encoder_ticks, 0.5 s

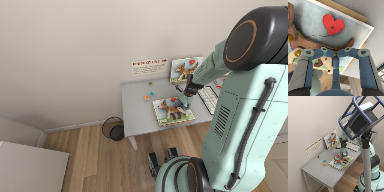R joints 21 21 123 8 27 73, 346 -147 34, 0 0 -100, -20 -98 0, 9, tips 0 -13 132, 11 6 132, -11 7 132. Torso joints 228. Base. Camera 45 195 665, 57 -12 -81, -21 -98 0
2291,2284,3452,2136,2354,2881,9,0,-13,132,11,6,132,-11,7,132,228,0,0,2048

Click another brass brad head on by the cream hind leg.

2290,2316,3448,2143,2329,2875,0,0,-10,131,8,3,131,-7,5,131,228,0,0,2048
